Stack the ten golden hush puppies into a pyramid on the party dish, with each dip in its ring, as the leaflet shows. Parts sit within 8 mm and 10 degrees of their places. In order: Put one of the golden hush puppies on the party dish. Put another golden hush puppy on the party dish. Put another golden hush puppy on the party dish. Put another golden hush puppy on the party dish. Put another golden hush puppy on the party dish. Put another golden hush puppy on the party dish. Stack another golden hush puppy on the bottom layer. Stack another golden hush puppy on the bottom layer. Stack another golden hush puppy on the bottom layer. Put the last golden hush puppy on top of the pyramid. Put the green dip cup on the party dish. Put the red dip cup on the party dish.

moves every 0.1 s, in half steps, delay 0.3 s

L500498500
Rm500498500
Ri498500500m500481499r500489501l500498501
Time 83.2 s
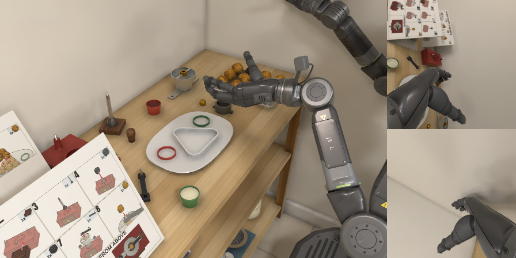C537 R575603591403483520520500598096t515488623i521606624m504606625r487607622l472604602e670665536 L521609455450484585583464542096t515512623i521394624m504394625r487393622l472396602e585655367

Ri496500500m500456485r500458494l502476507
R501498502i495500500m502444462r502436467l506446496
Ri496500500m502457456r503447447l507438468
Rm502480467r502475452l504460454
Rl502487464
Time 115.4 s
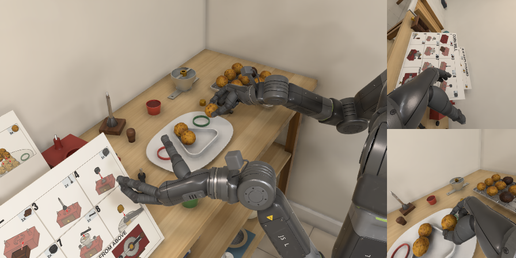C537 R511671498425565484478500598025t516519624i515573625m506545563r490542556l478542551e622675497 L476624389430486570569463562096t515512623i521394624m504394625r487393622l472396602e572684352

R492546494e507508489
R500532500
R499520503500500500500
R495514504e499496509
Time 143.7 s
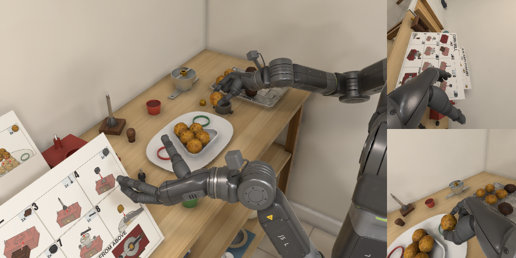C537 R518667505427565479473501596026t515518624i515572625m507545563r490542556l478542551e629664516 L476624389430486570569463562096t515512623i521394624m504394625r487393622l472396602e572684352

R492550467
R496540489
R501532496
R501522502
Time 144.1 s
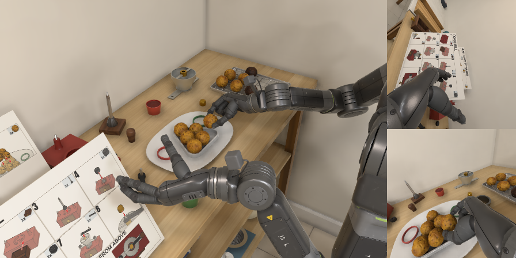C537 R514677492427564478471500596026t515518624i515572625m507545563r490542556l478542551e626670508 L476624389430485570569463562096t515512623i521394624m504394625r487393622l472396602e572684352

R501518504
R501510504
hold
hold
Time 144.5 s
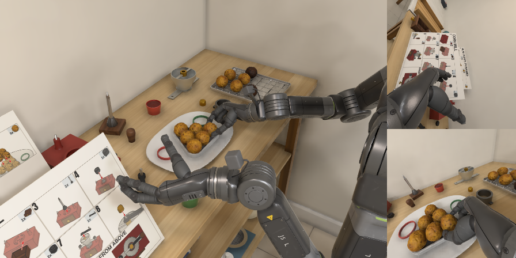C537 R514682491427564477471500596026t515518624i515572625m507545563r490542556l478542551e628671506 L476624389430485570569463562096t515512623i521394624m504394625r487393622l472396602e572684352

R500498500
hold
Rt501506499i501494499
R501496502t500501500i500499500
Rt500499500i500501500
Rt500498500i500502500
Rt500498500i500502500
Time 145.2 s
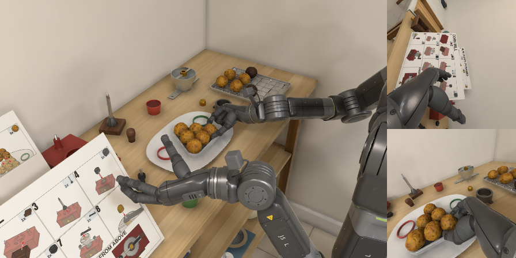C537 R514683491427564477471500596026t515517624i515572625m507545563r490542556l478542551e628671506 L476624389430485570569463562096t515512623i521394624m504394625r487393622l472396602e572684352

Rt500497500i500502500
R500496500t500493500i500509500m500499504r500500503l501498502
R500494500t500488500i500514500m500499506r500499504l500499503
R500484500t500484500i500518500r500498508l501498506e495492510
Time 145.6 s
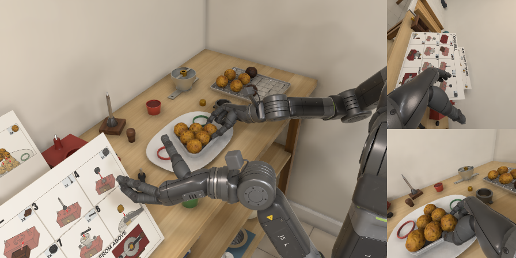C537 R514682491427564477471500596030t515515624i515575626m507545563r490542556l478542551e628671506 L476624389430485570569463562096t515512623i521394624m504394625r487393622l472396602e572684352

R501472502t500484500i500517500m500500506l500499504
R510462518t500490500m500500506
R523460547501502497500r500500502l500500502
R537462576505506494500r500500502
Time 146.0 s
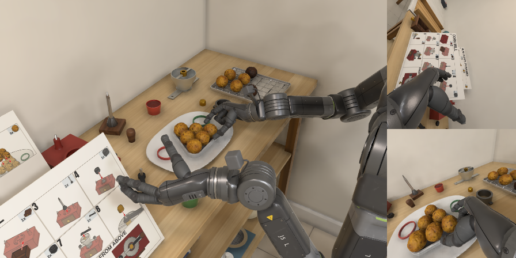C537 R514680491427564478471500596056t515499625i515594626m507544569r490540563l479540556e627670507 L476624389430485570569463562096t515512623i521394624m504394625r487393622l472396602e572684352

R547468594508512493500e537468551
R550476599510514491500l500500501e541466550
R550480604510516491500e544464545
R549484602510514491500e544466539
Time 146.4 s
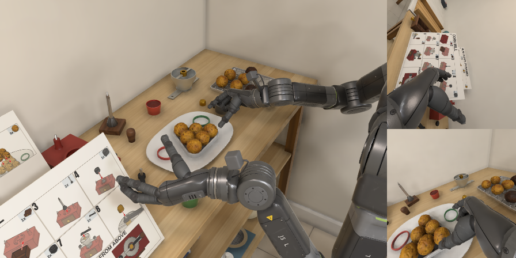C537 R520673504428567482474498597062t515494624i515599626m507544574r490540566l478540558e632666514 L476624389430485570569463562096t515512623i521394624m504394625r487393622l472396602e572684352

R550486604512516490500l501500501e545466536
R552488603512516490500e544466532
R549488602512516490500e541466529
R549492602509514489500l500499500e540466527
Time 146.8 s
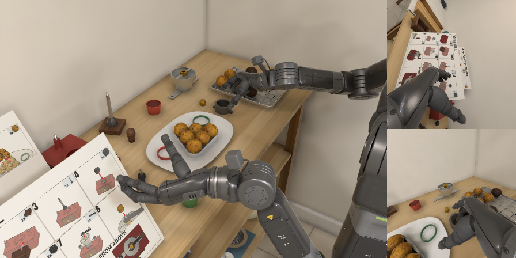C537 R530670525431572494484492598062t515494624i515599626m507544574r490540566l478540559e641659523 L476624389430485570569463562096t515512623i521394624m504394625r487393622l472396602e572684352

R547496603509514489500e539466523
R548498604512516490500e536468520
R548500604512516490500e533470517
R545504595510514491500e530474514
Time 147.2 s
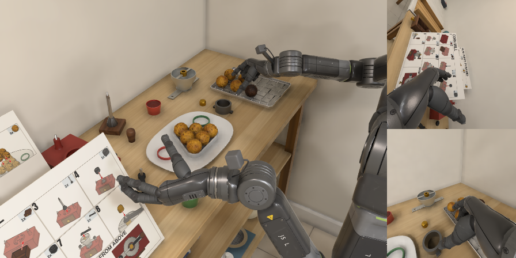C537 R540668545436577506493487599062t515494624i515599626m507544574r490540566l479539559e649652528 L476624389430485570569463562096t515512623i521394624m504394625r487393622l472396602e572684352

R537508585506510494500e526478510
R527514565505506496500e521486506
R518518543
R509514520
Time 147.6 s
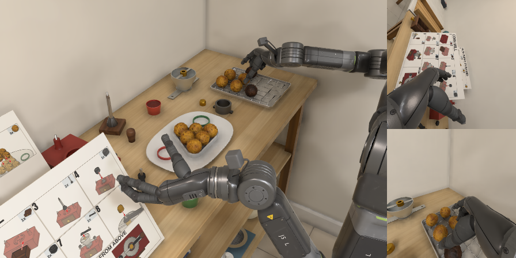C537 R549669565442580517501480598062t515494624i515599626m507544574r490540566l479539559e655647531 L476624390430485570569463562096t515512623i521394624m504394625r487393622l472396602e572684352

R502508508
hold
hold
hold
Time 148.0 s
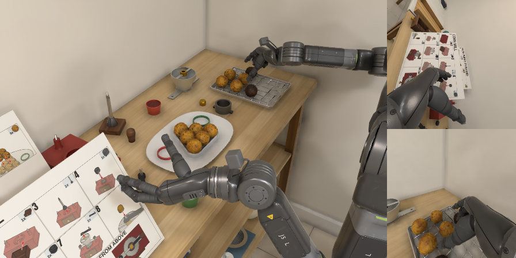C537 R551672571443580518502479598062t515494624i515599626m507544574r490540566l479539559e657646531 L476624390430485570569463562096t515512623i521394624m504394625r487393622l472396602e572684352

hold
R496510499t500502500i500499500
R494524500t500508500i500493500
R492538501t500511500i500490500
R492540501t500511500i500490500
R494534500t500510500i500491500
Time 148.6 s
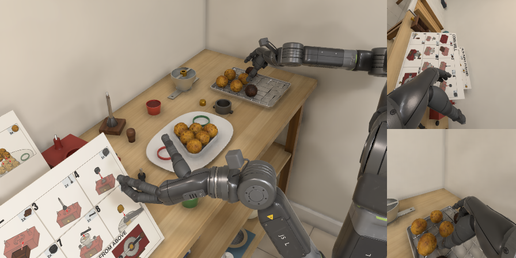C537 R551675571443580518502479598059t515497625i515597626m507544574r490540566l479539559e656647531 L476624390430485570569463562096t515512623i521394624m504394625r487393622l472396602e572684352

R496524499t500511500i500490500
R496512501t500510500i500491500
R498504501t500509500i500491500
Rt500509500i500488500
